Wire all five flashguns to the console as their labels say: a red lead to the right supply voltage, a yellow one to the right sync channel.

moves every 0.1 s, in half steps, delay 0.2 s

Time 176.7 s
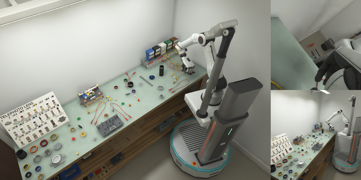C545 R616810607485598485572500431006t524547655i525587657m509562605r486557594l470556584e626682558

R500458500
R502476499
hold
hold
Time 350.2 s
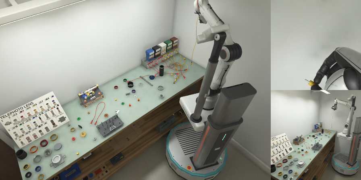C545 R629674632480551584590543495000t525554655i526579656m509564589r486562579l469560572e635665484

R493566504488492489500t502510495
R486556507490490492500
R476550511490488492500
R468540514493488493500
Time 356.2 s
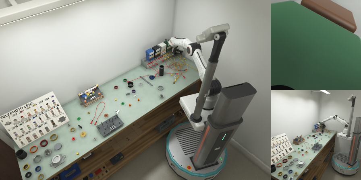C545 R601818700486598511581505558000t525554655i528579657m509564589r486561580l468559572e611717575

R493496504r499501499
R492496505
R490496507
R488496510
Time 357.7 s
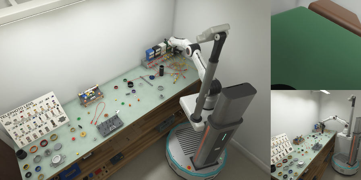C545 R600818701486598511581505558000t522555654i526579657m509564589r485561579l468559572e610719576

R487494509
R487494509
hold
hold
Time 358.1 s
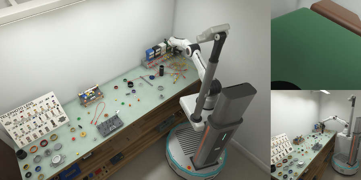C545 R599818702486598511581505558000t521555654i526579657m509564589r485561579l468559572e610720577

hold
R488492508
R488490508
R487490509
R488490510
R486490512
hold
R486490512
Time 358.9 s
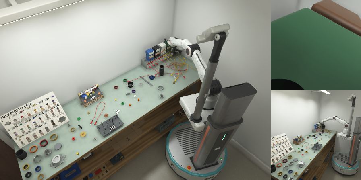C545 R599818702486598511581505558000t521555654i526579657m509564589r485561579l468559572e610721577

hold
hold
R492490503
R498490494
hold
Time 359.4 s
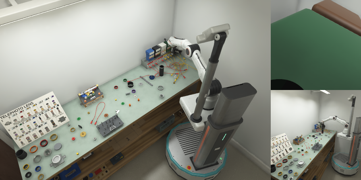C545 R599818702486598512581505558000t521555654i526579657m509564589r485561579l468559572e610720576

Rt504516491i503483490
Rt501505497i501494497
Rt499499500i501500500
Rt499498500i500501500
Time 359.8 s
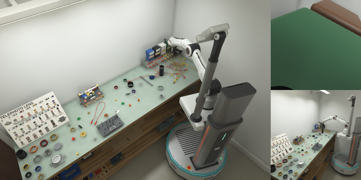C545 R599817702486598511581505559000t522555655i526580658m509564589r485561579l468559572e610719576

R498492497t500498500i500501499
R507478488t500497500i500501499
R515460476i500501499
R511442455497496499500m500499503r500499502l500499502
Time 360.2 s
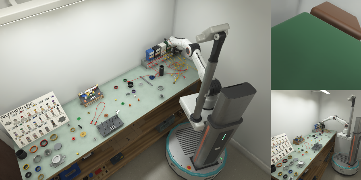C545 R600814700486598511580505559000t521552655i526583657m509564589r485561579l468559572e610717575

R494438437491490501500t502497500m500499508r500500505l500500504
R463446422488482500500t502495500i499503499m500499508r500499506l501499505
R435458409486474500500t502496500m500500509r501495506l502496505
R419466405483470499500m500500503r501496506l502497505
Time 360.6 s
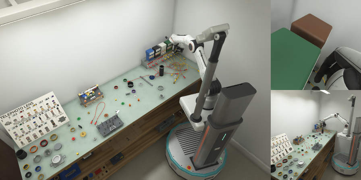C545 R597803688484599506576508565003t523549654i525585657m509563596r485561584l468558576e612700566

R414470406484468501500t501499500m499500503r500499506l501499506
R411476405485468503500m499500503r500501505
R411478405485466503500r500500503
R412482407485464503500m500500503
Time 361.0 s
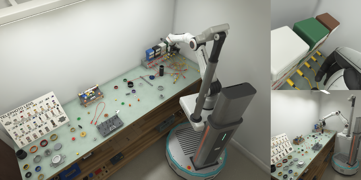C545 R578797667485599493559515579006t524547654i525587657m509562601r486557592l469555584e608689554

R412486407486464504500m500500503
R410490406486462504500i500499500
R412492407486462504500m500500502
R411496405487460506500
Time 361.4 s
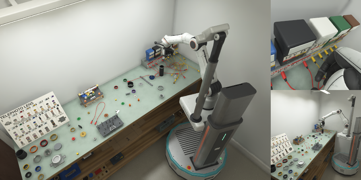C545 R559794646487597480536523591006t524547654i525587657m509562604r486557593l470556584e606682544

R411496405490458507500
R411496405492458505500
R411496405492460505500
R409496405491458508500
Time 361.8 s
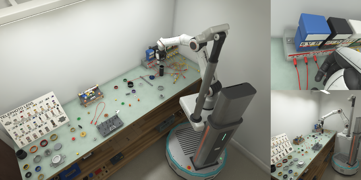C545 R539793626492595471506530595006t524547654i525587657m509562605r486557593l470556584e603679537

R412496407491458508500
R414496406493458507500
R410496403496458508500
R410494403497458509500
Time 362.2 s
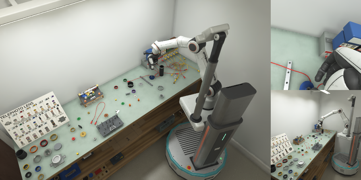C545 R520793605499594465475534591006t524547654i525587657m509562605r486557593l470556584e598678531

R412496402496458512500
R412496402498458511500
R412496402498460511500
R412494402499460513500
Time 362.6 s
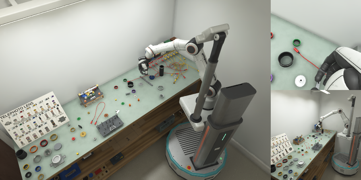C545 R500792585506593465446533578006t524547654i525587657m509562605r486557593l470556584e593679527

R412494402499460513500
R411494401500462514500
R412494402501464516500
R414494401503464515500
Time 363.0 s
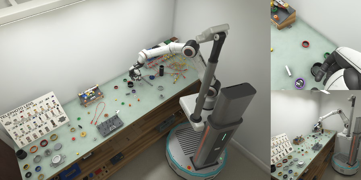C545 R478791561509594468421526555006t524547654i525587657m509562605r486557593l470556584e586681523

R412492400503464515500
R411492398501466516500
R412490400502468518500
R414490401503470519500
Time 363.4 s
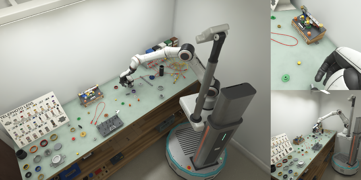C545 R461790543509596472408518535006t524547654i525587657m509562605r486557593l470556584e577686518

R414490401503472519500
R424492413504476517500
R438492428503480515500
R453492443499486513500
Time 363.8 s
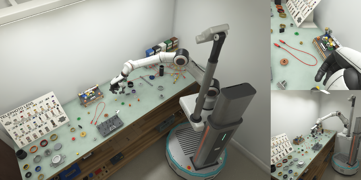C545 R440789522503598478401506513006t524547654i525587657m509562605r486557593l470556584e569692513

R464494456499490510500
R480496477
hold
hold
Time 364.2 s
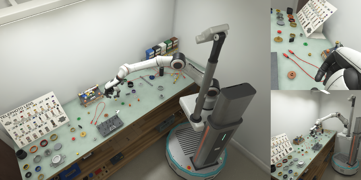C545 R434788514500598479400501507006t524547654i525587657m509562605r486557593l470556584e565696511

hold
B500501500
B497507500
B493518500
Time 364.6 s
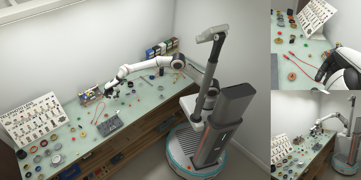C545 R433788514499598478400501507006t524547654i525587657m509562605r486557593l470556584e565696511

B488531499
B484542499
B481550499
B479554499
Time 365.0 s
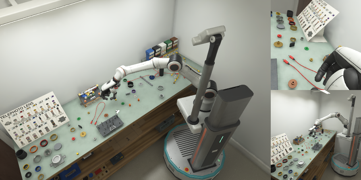C545 R420788505499598478400500507006t524547654i525587657m509562605r486557593l470556584e554696503

B478556499
B478555499
B480551499
B483544499
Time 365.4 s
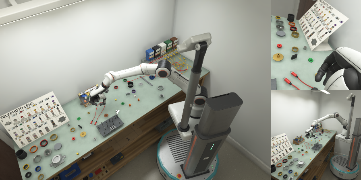C545 R401788493499598478400500508006t524547654i525587657m509562605r486557593l470556584e532696489

B487534500
B492522500
B496509500
hold
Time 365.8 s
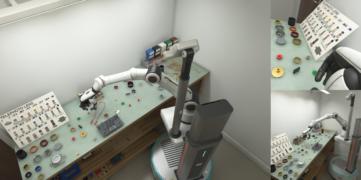C545 R387788483499598478400501508006t524547654i525587657m509562605r486557593l470556584e519696479

hold
hold
hold
hold
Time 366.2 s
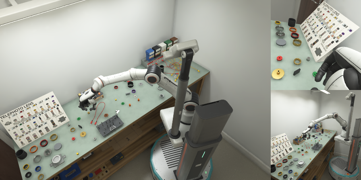C545 R387788484499598478400500508006t524547654i525587657m509562605r486557593l470556584e519696479

hold
hold
R502520499
R501544497
R499570496
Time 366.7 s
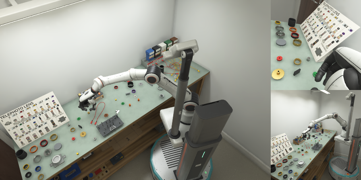C545 R387788483499598478400500508006t524547654i525587657m509562605r486557593l470556584e518696479

R498578497
R501582497498500501500
R501576497
R502562499499500503500
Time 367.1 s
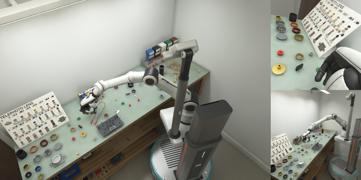C545 R386804483499598478400501507006t524547654i525587657m509562605r486557593l470556584e513703480

R502544499
R503522501
hold
hold
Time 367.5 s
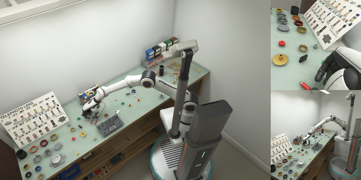C545 R386816482499597477400500507006t524547654i525587657m509562605r486557593l470556584e511707480

hold
R498512489491492501500
R494526480483486499500
R495530482486490500500
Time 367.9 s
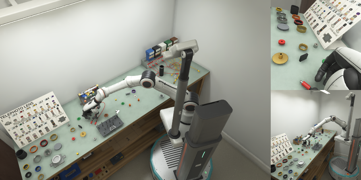C545 R386818481499596473400500503006t524547654i525587657m509562605r486557593l470556584e510709481

R498520489
R495510496
R487506502
R483504504
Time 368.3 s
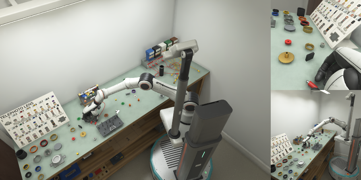C545 R384823479500595469400500500006t524547654i525587657m509562605r486557593l470556584e507715483

R485504503
R492502503
R498504501
hold
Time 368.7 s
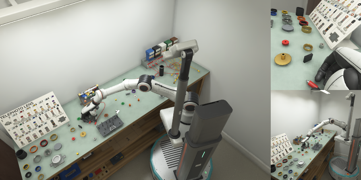C545 R381824479500595469400500500006t524547654i525586656m509562605r486557593l470556584e505719483

hold
Rt500500501
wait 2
Ri500501501
R503502498i500498501
Ri500495500
R503502498
Ri501495500
Ri501495500
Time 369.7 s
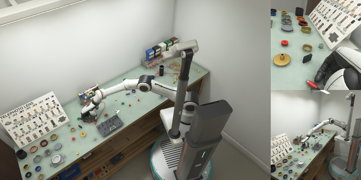C545 R381823480500595469400500501004t525547655i525583657m509562605r486557593l470556584e505719483

Ri501495500
Ri500495500
Rt500502500i500498499
Rt500507498i500496497m500500497r500501497l501500498
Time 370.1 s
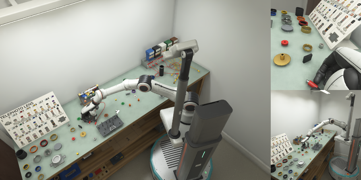C545 R381824480500595469400500501001t525547654i527578657m509562605r486557593l470556584e505719483

Rt501511496i502492495m500499495r500500496l501501496
Rt501510496i502491495m500500495r500500496
Rt501510496i502490495m500500495r500500496l501501496
Rm500500496r500500496l501501497
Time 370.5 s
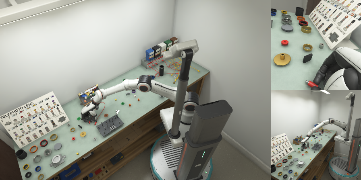C545 R381824479500595469400500501000t525550653i527576656m509561601r486557590l470556581e505719483

Rt501510497m500500496r500501496l500501497
Rm500500496r499501496l500501497
R503496501m500500496r499501496l500501497
R503480501i501490495m500500496r499501496l500501497
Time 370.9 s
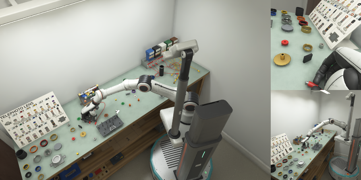C545 R381824479500595469400500501000t524551654i527576656m509562595r486558584l470558576e505719483

R504458502t502508497i501491496m500501496l500501497
R511436510501502502500t502507497i501493496r500502498
R517426518501504502500t502503499i501496498m500502498r500502498
R518420524501506502500t502504498i501495497
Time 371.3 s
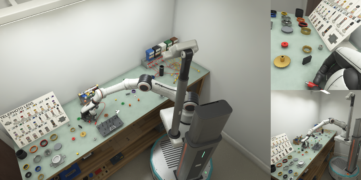C545 R381818480500595469400500501000t524551654i526576657m509562590r486559581l469559573e508714483

R520422527501506502500t502506498i501494497r500502499
R524422530499506503500t501507497i501493496
R524424530499508503500t502508496i502492495
R524422530502508503500t502509496i502491495
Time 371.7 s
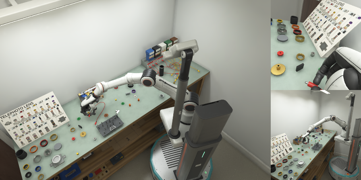C545 R385799486495595470400497506000t524550654i526576657m509564589r486561579l469559572e515702484

R522422526502506503500t502510496i502490494
R520420520501506504500
R518418517501506504500t502511496i502489495
R517416511503504505500
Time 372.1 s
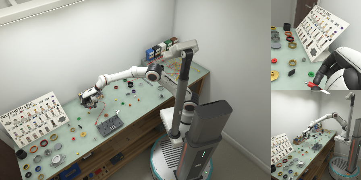C545 R389785492490595471401493512000t524551654i527575656m509564589r486561579l469559572e524692483

R515416505503502505500
R514416496502502506500
R511416491501502509500
R506418484503502508500
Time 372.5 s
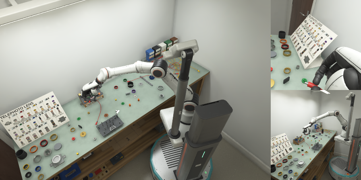C545 R392766494485595473402489515000t524550654i528575657m509564589r486561579l469559572e532684481

R506416480503500508500t503510496i501491495
R505418475501500509500t502509496i500492495
R503420472502500511500t502508497i500493496
R501422468502498511500t502505498i501495497
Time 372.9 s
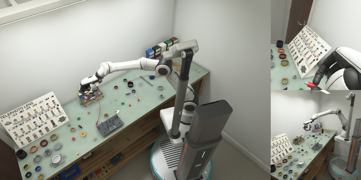C545 R393748490478594474403482516000t524550655i527575657m509564589r486561579l469559572e539678478

R499422469501498509500
R500426471499498510500i501495497
R501432473499498510500
R501440480501500509500
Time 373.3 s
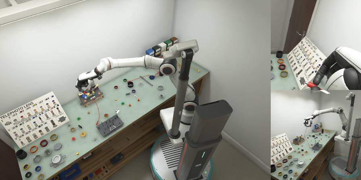C545 R392731484471593476405474515000t525550655i527575657m509564589r486561579l469559572e544675475

R500454486502500506500
R502474492
R502492496498500501500
hold
